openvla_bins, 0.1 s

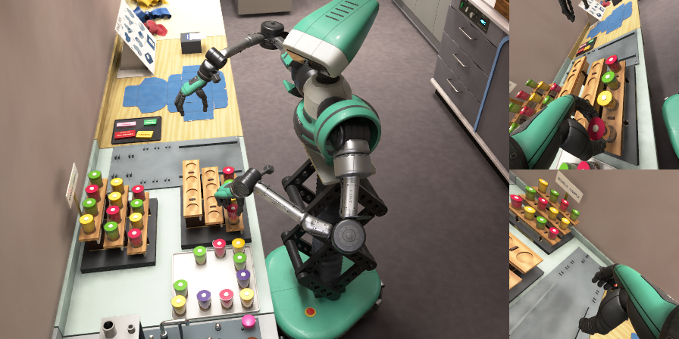R -230 -223 1935, 3 78 63, -98 15 -15, 69, tips 15 4 124, 21 89 126, 4 89 125, -13 89 122, -28 89 109. L -72 129 1712, 3 77 64, 68 45 -58, 38, tips 15 -20 124, 24 -72 125, 6 -72 125, -10 -43 56, -22 -41 51. Base. Camera 1297, -2 -77 -63

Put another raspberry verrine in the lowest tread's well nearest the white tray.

128 128 128 128 128 128 185 128 128 128 128 128 128 128 128 128 128 128 128 128 128 128 128 129 129 128 128 128 61 128 128 128 128 128 128 128 128 128 128 128 128 128 128 128 128 128 128
